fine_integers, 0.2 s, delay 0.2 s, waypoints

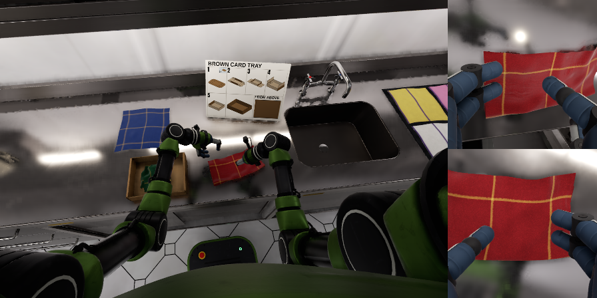R 496 -178 85, 38 4 -92, 35 -93 10, 57, tips 0 -38 145, 12 36 146, -12 37 147. L 549 -22 98, 1 -34 -94, 14 -93 34, 40, tips 0 29 145, 12 -28 146, -12 -28 146. Base. Camera 98 -10 928, 48 -7 -88, -15 -99 0
49591,-17785,8455,29972,5790,6026,5711,0,-3760,14547,1152,3648,14634,-1152,3673,14670,54889,-2164,9770,27873,2026,-181,3976,0,2914,14545,1152,-2788,14647,-1151,-2756,14617,0,0,0

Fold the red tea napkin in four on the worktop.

47619,-15654,6387,30868,3662,3866,5759,0,-3742,14544,1151,3642,14634,-1152,3685,14670,55461,-3713,9445,28110,1980,-527,3965,0,2950,14510,1152,-2800,14640,-1152,-2768,14610,-1,5,0
